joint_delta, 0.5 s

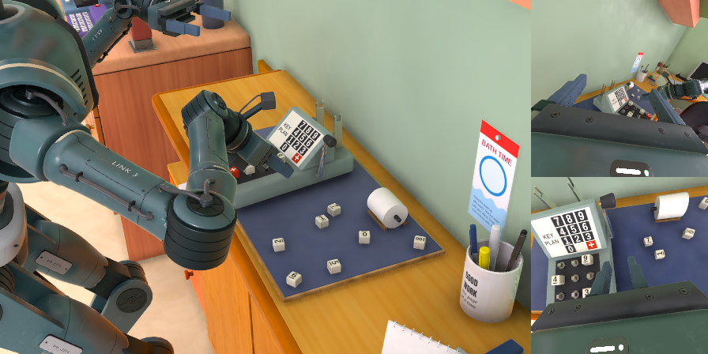R joints 68 52 -80 131 -145 77 70, 464 -144 860, 67 13 -73, 19 -98 1, 30. L joints 6 44 9 138 -101 48 -6, 426 172 1039, 68 -73 -7, -73 -68 7, 110. Torso joints 300. Base. Camera 127 -1144 1524, 25 80 -55, 95 -32 -4

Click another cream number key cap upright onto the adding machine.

R486551478343516290376500 L499500500500500500499500 B500500500
